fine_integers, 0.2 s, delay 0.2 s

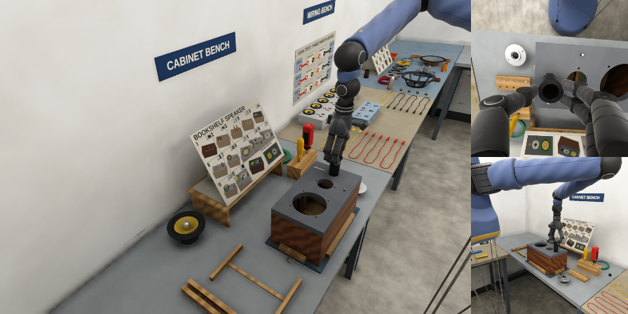R 539 -341 261, 1 0 -100, 20 98 0, 38, tips 0 -30 176, 15 30 178, -15 30 178. Base. Camera 437 629 890, 40 -73 -56, -90 -44 -6
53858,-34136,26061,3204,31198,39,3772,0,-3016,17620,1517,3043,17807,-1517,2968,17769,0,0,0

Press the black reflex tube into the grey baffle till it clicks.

53762,-34216,23674,3203,31184,50,2317,0,-1665,17194,1517,1791,17506,-1517,1818,17489,-2,-1,1
